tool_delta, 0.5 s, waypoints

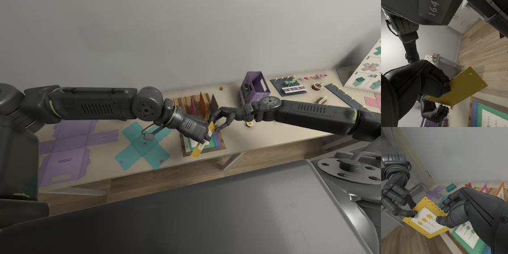R 87 408 238, -69 34 -63, -67 1 74, 17, tips 13 24 105, 18 53 105, 3 54 105, -10 54 102, -23 56 92. L 37 384 176, 39 90 19, -81 23 55, 0, tips 12 -34 104, 20 -42 105, 5 -44 105, -8 -35 47, -18 -35 43. Base. Head -12 60. Camera 1420, 0 87 50, 100 0 0

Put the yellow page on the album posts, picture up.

R501500510500500500498t500505499i500497499m500497498r500500500l500500500 L500500500t502486495i497507497m500505497r500501501l500500500 B500500500 E500500
